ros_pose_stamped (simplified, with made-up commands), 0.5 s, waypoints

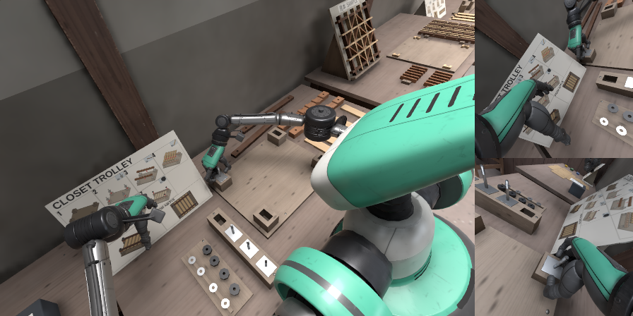R 596 57 59, -21 0 -98, -1 100 0, 27, tips 16 18 106, 16 76 107, 7 44 73, -10 41 63, -22 40 56. L 509 351 219, 0 1 -100, -82 57 0, 96, tips 15 12 123, 21 -106 124, 4 -106 125, -13 -107 122, -28 -104 102. Base. Camera 106 337 758, 54 -41 -73, -69 -72 -10
right_pose: {position: {x: 0.5959, y: 0.0575, z: 0.0593}, orientation: {x: 0.006, y: -0.994, z: 0.000, w: 0.105}}
right_gripper: {position: 0.0274}
right_thumb: {thumb_x: 0.0160, thumb_y: 0.0178, thumb_z: 0.1063}
right_index: {index_x: 0.0162, index_y: 0.0762, index_z: 0.1073}
right_middle: {middle_x: 0.0067, middle_y: 0.0443, middle_z: 0.0727}
right_ring: {ring_x: -0.0103, ring_y: 0.0408, ring_z: 0.0626}
right_little: {little_x: -0.0221, little_y: 0.0399, little_z: 0.0563}
left_pose: {position: {x: 0.5087, y: 0.3511, z: 0.2191}, orientation: {x: -0.463, y: 0.886, z: 0.003, w: 0.003}}
left_gripper: {position: 0.0960}
left_thumb: {thumb_x: 0.0150, thumb_y: 0.0120, thumb_z: 0.1231}
left_index: {index_x: 0.0211, index_y: -0.1057, index_z: 0.1242}
left_middle: {middle_x: 0.0040, middle_y: -0.1062, middle_z: 0.1253}
left_ring: {ring_x: -0.0125, ring_y: -0.1069, ring_z: 0.1216}
left_little: {little_x: -0.0281, little_y: -0.1044, little_z: 0.1022}
base: {forward: 0.0000, left: 0.0000, turn_left: 0.000}

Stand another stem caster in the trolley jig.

right_pose: {position: {x: 0.5956, y: 0.0570, z: 0.1037}, orientation: {x: 0.006, y: -0.994, z: 0.000, w: 0.105}}
right_gripper: {position: 0.0277}
right_thumb: {thumb_x: 0.0159, thumb_y: 0.0177, thumb_z: 0.1062}
right_index: {index_x: 0.0162, index_y: 0.0763, index_z: 0.1072}
right_middle: {middle_x: 0.0067, middle_y: 0.0437, middle_z: 0.0744}
right_ring: {ring_x: -0.0103, ring_y: 0.0406, ring_z: 0.0652}
right_little: {little_x: -0.0211, little_y: 0.0400, little_z: 0.0582}
left_pose: {position: {x: 0.5087, y: 0.3511, z: 0.2192}, orientation: {x: -0.463, y: 0.886, z: 0.003, w: 0.003}}
base: {forward: 0.0001, left: 0.0002, turn_left: 0.000}
